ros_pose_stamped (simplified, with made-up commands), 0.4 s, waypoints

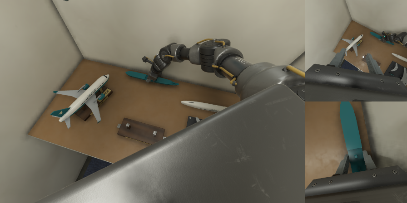R 662 -268 17, 35 24 -91, 74 -67 11, 40. L 485 17 637, 50 5 -87, -37 -89 -26, 62. Base. Head -26 61. Camera 110 -29 765, 44 -21 -87, -44 -90 0
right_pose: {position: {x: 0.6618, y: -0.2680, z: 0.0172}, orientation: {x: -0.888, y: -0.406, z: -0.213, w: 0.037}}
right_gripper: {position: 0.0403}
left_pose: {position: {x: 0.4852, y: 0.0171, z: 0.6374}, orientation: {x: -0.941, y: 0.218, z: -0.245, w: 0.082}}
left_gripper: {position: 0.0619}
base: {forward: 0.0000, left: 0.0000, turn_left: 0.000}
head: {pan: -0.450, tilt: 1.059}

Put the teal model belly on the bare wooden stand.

right_pose: {position: {x: 0.6206, y: -0.2401, z: 0.0632}, orientation: {x: -0.851, y: -0.480, z: -0.205, w: 0.057}}
right_gripper: {position: 0.0303}
left_pose: {position: {x: 0.4849, y: 0.0172, z: 0.6375}, orientation: {x: -0.941, y: 0.218, z: -0.245, w: 0.082}}
base: {forward: 0.0004, left: 0.0000, turn_left: 0.000}
